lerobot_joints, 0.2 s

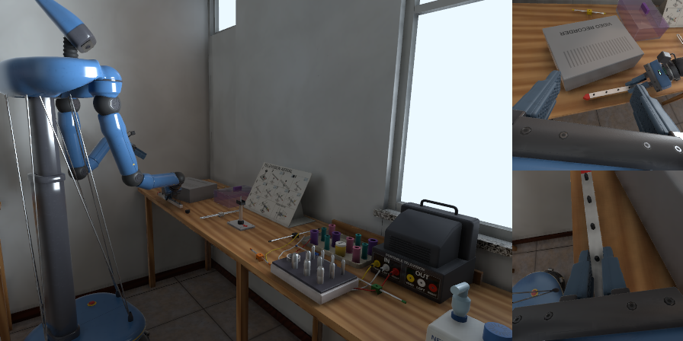R joints -9 12 74 46 -70 102, 536 12 38, 17 72 -67, 97 -23 0, 17. L joints 21 -2 132 42 -91 141, 503 215 284, 67 -46 -57, -57 -82 0, 94. Torso joints 736. Base. Camera -625 -1665 578, 76 63 -18, 64 -77 1
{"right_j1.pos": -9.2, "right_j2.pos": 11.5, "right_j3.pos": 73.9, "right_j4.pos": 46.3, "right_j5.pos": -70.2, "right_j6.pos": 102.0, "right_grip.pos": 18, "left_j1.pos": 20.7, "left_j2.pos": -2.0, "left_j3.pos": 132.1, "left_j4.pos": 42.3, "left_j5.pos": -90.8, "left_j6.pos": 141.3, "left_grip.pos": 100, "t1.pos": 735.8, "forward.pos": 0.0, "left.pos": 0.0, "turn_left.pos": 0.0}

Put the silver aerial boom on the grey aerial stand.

{"right_j1.pos": -9.1, "right_j2.pos": 10.6, "right_j3.pos": 82.4, "right_j4.pos": 45.1, "right_j5.pos": -75.1, "right_j6.pos": 107.1, "right_grip.pos": 0, "left_j1.pos": 20.7, "left_j2.pos": -2.0, "left_j3.pos": 132.2, "left_j4.pos": 42.3, "left_j5.pos": -90.8, "left_j6.pos": 141.3, "left_grip.pos": 100, "t1.pos": 735.9, "forward.pos": 0.1, "left.pos": -0.1, "turn_left.pos": 0.0}
